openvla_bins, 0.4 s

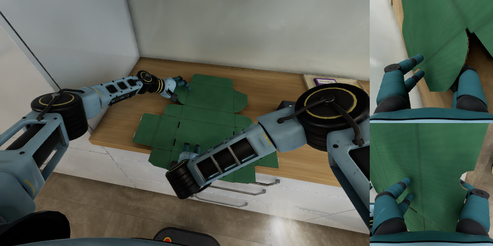R 21 134 608, 11 1 99, -15 99 0, 76, tips 19 -46 131, 19 46 131, -19 46 131, -19 -46 131. L -4 -152 779, 71 0 70, -44 78 44, 29, tips 19 22 130, 19 -23 131, -19 -22 131, -19 23 131. Base. Head 10 53. Camera 564, 0 -60 -80

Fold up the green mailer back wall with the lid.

128 137 139 126 128 127 175 128 128 128 128 128 128 128 128 128 128 128 128 128 128 128 128 128 128 66 128 128 129 128 128 128 128 128 128 128 128 128 128 128 128 128 128
